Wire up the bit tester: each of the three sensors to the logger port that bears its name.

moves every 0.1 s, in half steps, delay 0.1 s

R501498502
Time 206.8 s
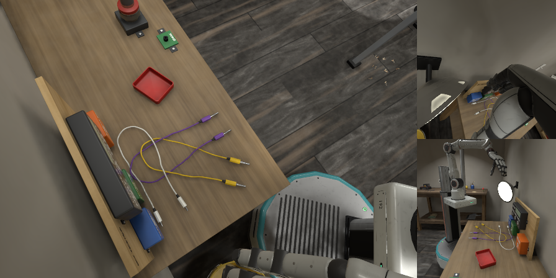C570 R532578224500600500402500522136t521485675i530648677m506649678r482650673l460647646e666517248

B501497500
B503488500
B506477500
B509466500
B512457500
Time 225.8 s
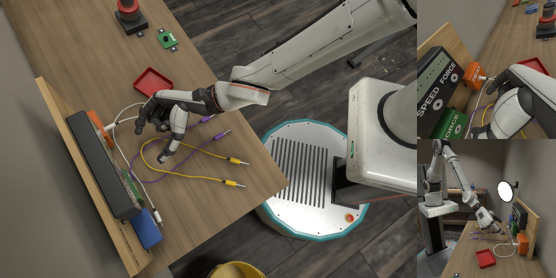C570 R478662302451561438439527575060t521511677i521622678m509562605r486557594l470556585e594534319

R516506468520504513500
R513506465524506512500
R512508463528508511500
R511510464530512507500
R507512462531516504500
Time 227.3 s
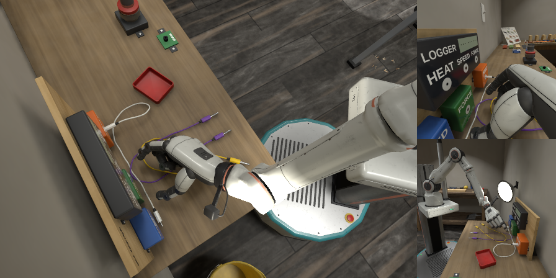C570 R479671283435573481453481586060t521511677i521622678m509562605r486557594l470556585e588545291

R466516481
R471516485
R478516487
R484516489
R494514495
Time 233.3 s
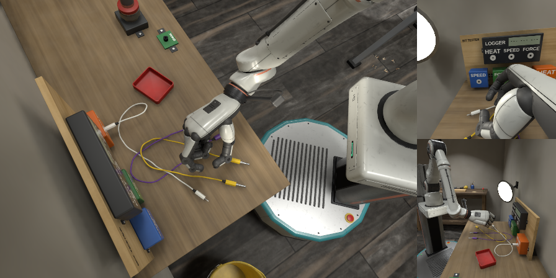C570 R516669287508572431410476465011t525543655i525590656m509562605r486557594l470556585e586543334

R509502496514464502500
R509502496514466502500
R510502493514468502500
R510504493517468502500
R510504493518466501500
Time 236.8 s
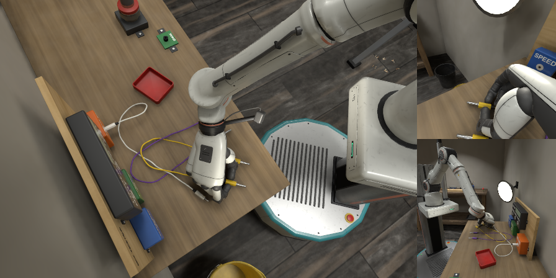C570 R532687281542589483461501408000t525550654i526581657m509562605r486557594l470556585e578550322

Rt500502498i501497498m500500496r500500496l500500497
Rm500499495l500500496
Rt500503499m500500495r500500496
Rt500503500i500497499m500500495r500500496l501501496
hold
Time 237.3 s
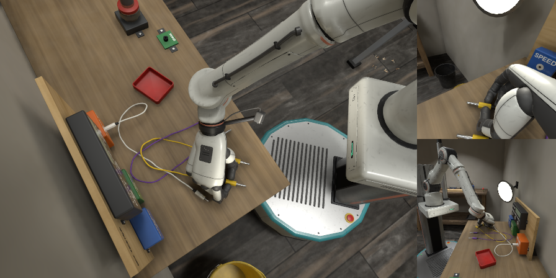C570 R532687281542589483461501408000t525550653i526580656m509561600r486557589l470556581e578550322

Rm500500496r500501496l501501497
Rm500500496r500501496l500501497
R503498500t500505499i501496499m500501496
R503486500t501510497i502491496r499502498
R503472500t501513494i502488493m500501498r499502498l500501499
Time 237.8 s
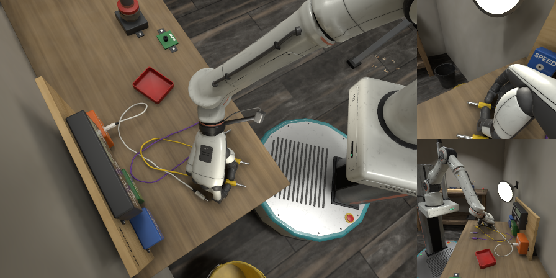C570 R532687281542589483461501408000t525550654i526580656m509562594r486558584l470558576e578550322

R500462500500504500500t500508496i501491495m500501497r499501497l500501498
R500462500501508502500t500507497i501493497m500501497r500501497l500501497
R497470500506518498500i501492497r500502497
R493478498509528496500t501510496i502491496
R492484496511532494500t501511495i502489495
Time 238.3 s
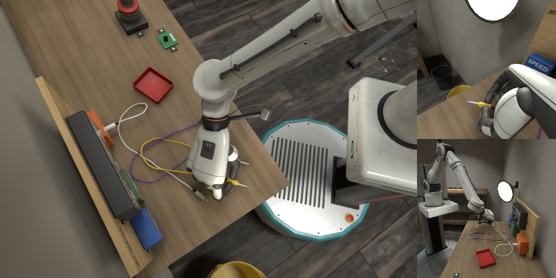C570 R531678281541589481452504412000t525551654i526579656m509564590r486560580l469559573e585542321

R491486494511534494500t501513494i502488493
R489490496509534496500t501514493i502486492
R488492497509534496500t502516492i503485491
R486492495509536496500i503485492
R488492494509536496500
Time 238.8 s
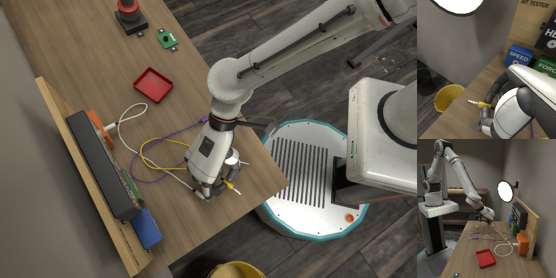C570 R528676279539589477429514431000t525551654i526579656m509564589r486561580l469559572e590537320

R488494494508534497500
R486494495508536497500
R486494495506536495500
R485494494505536496500
R485496494503536498500
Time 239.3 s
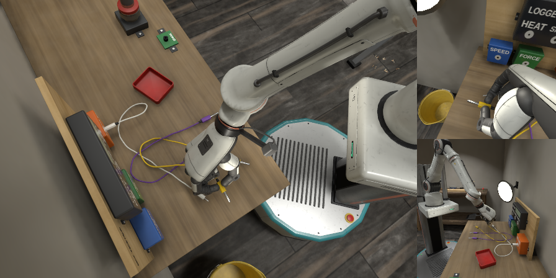C570 R523675277535589470411522461000t525551654i526578656m509564589r486561580l469559572e595533317

R488496494503536498500
R488496494503536498500
R485496494504536499500
R485498494503536500500
R484498492501538502500
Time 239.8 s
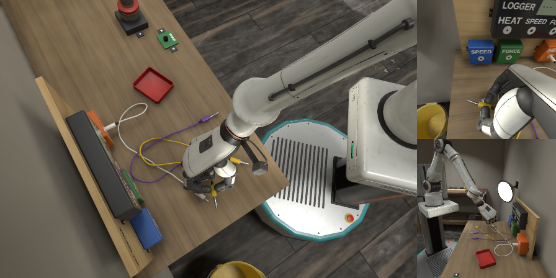C570 R518674275525589462403525494000t525551654i526578656m509564589r486561580l469559572e599530313

R486498491501538502500
R486498491501536502500
R486498491500536503500
R484498489499536506500
R486498491502536506500
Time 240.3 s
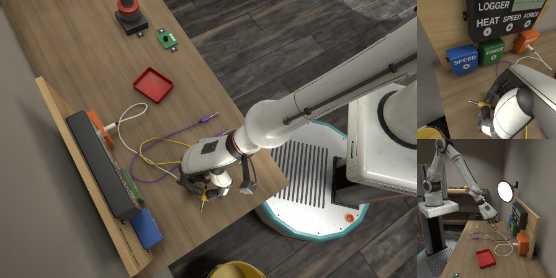C570 R512674271507589455408524532000t525551654i526578656m509564589r486561580l469559572e602529308

R483500490500534507500
R482500489500536507500
R479500486502536506500
R479500486501536502500
R479502486502536499500
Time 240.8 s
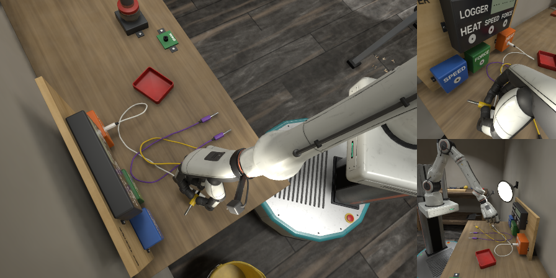C570 R505674268487589456424519562000t525551654i526578656m509564589r486561580l469559572e601531300

R480502487501536494500
R479502486498536494500
R478506484496526495500
R478508484496516495500
R484502492499508498500
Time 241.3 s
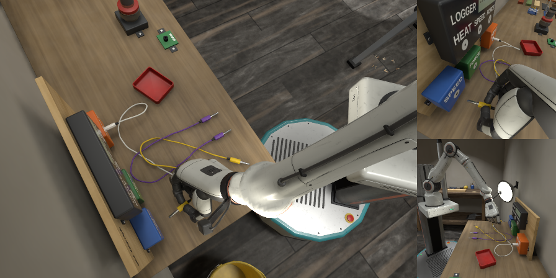C570 R499676264479589460446523581000t525551654i526578656m509564589r486561580l469559572e596536294

hold
R501496502i502487493m500501499
Rt501511495i502491496r499501499l500501499
R501498502498502501500t500508497i501494498
R496500498498506501500
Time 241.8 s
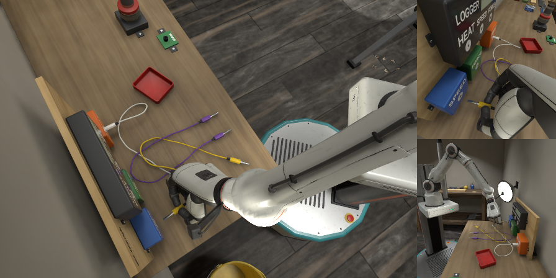C570 R497677263478589461449524582000t525551655i526579656m509564589r486561579l469560572e596537293

R490500493498510504500i501493497
R486500488498510504500t501508496
R486500488498508501500
R486498491498504501500
R484498492t501510495i502491495l501499501
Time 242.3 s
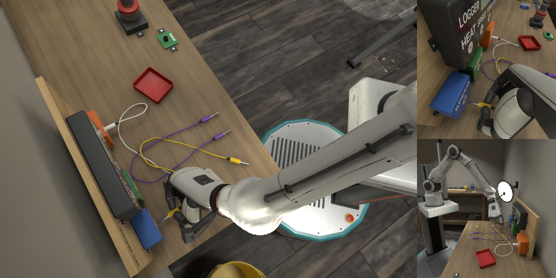C570 R494677260474588461455524586000t525551655i526579657m509564589r485561579l468560572e594540291

R491498494t501508496i502493496
Ri501493496
hold
hold
hold
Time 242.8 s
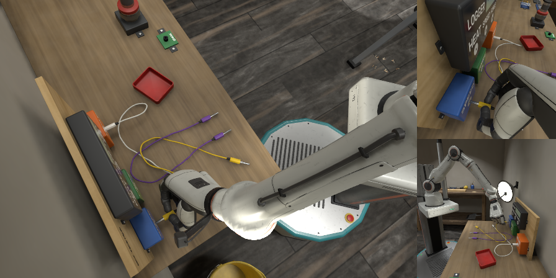C570 R492677259473588461455524586000t525551655i526579657m509564589r485561579l469559572e593541291

R500498500t501511495i502490495m500499501
R493496498t501512494i502489494
R488496494t501513494i502488494
R488498494500502500500
R490498493500504500500t502514493i503487493
R490498493500504500500t502517492i503485492
